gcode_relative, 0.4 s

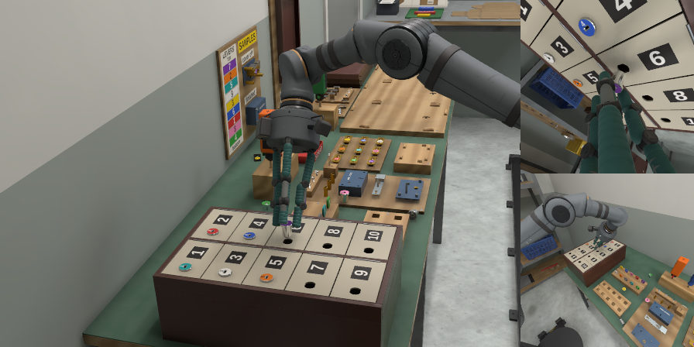R 638 107 185, -5 62 -78, 6 -78 -62, 28. Base. Camera 315 1107 755, 31 -85 -41, -95 -32 -6

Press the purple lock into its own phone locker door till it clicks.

G91 G1 X-1.1 Y0.1 Z-19.8 A0.0 B0.0 C0.0 S26.0
